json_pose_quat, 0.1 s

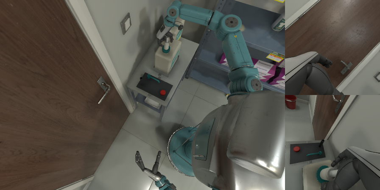R 491 -512 326, -33 -11 -94, 81 48 -34, 32, tips 15 14 124, 15 79 125, 6 43 74. L 377 160 261, 35 -93 7, -92 -36 -12, 96, tips 15 12 123, 21 -106 124, 4 -106 125. Base. Camera 362 143 1131, 18 -31 -93, -94 -35 -6
{"right": {"position": [0.491, -0.512, 0.326], "rotation": [0.119, -0.491, -0.852, 0.133], "gripper": 0.032, "thumb": [0.015, 0.014, 0.124], "index": [0.015, 0.079, 0.125], "middle": [0.006, 0.043, 0.074]}, "left": {"position": [0.377, 0.160, 0.261], "rotation": [0.377, 0.536, -0.421, 0.627], "gripper": 0.096, "thumb": [0.015, 0.012, 0.123], "index": [0.021, -0.106, 0.124], "middle": [0.004, -0.106, 0.125]}, "base": [0.000, 0.000, 0.000]}

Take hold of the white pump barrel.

{"right": {"position": [0.490, -0.512, 0.326], "rotation": [0.081, -0.256, -0.950, 0.159], "thumb": [0.014, 0.014, 0.124], "index": [0.015, 0.080, 0.125]}, "left": {"position": [0.377, 0.161, 0.261]}}
